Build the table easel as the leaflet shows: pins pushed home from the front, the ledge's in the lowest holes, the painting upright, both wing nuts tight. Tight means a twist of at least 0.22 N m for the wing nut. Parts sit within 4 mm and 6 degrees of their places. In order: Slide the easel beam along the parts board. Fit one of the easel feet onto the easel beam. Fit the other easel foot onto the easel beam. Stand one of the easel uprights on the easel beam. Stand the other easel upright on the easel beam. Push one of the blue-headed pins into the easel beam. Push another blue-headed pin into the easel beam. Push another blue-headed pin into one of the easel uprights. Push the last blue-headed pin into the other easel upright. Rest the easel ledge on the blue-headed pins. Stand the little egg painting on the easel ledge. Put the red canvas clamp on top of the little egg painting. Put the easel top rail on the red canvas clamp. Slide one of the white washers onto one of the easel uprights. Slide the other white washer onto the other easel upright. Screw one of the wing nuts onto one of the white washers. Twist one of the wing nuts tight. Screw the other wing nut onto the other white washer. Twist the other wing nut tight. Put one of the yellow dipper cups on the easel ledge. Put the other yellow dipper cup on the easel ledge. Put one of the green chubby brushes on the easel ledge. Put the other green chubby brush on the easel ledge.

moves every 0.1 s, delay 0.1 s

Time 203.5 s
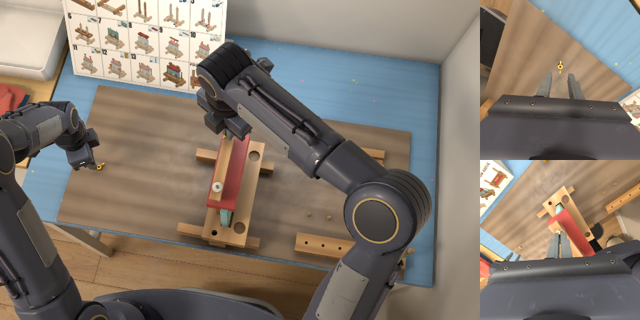C570 R493718341500600500567500426003e547652285 L406773348500600500465500594030e408651301

R501500499501556499500
R501500499500556499500
R501500499500555499500
R501500499500555499500
R501500498500555499500e492495496
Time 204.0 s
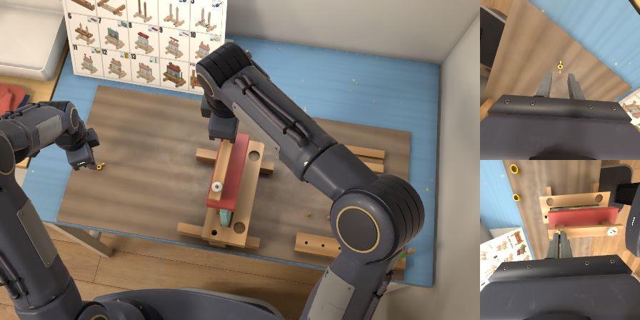C570 R493718342500600500474500404003e542648281 L406773348500600500465500594030e408651301

R501500499500555499500
R502500499500555499500
R501500499500555500500
R501500498500555500500
R501500499500556500500
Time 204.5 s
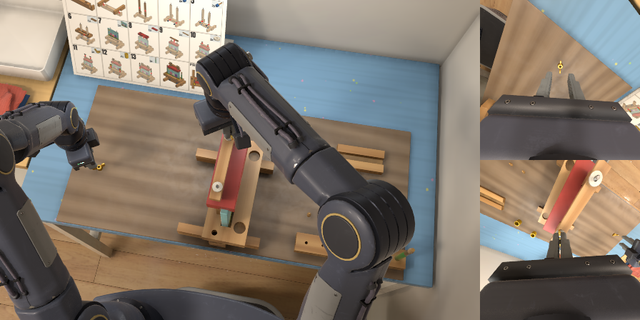C570 R493718342500600500405500469003e537645278 L406773348500600500465500594030e408651301

R501500499500555500500
R501500499500555499500
R500500499501555499500
R500500499501556499500
R501500499501556500500
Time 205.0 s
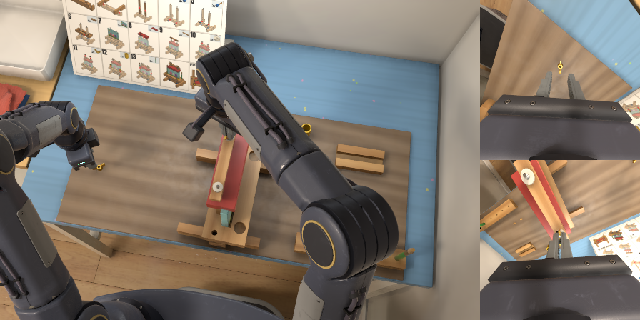C570 R493718341500600499422501563003e531642276 L406773348500600500465500594030e408651301

R502500499501555500500e491497496
R502500499501556499500
R501500499500555499500
R501500499500555499500
R501500499500543499500
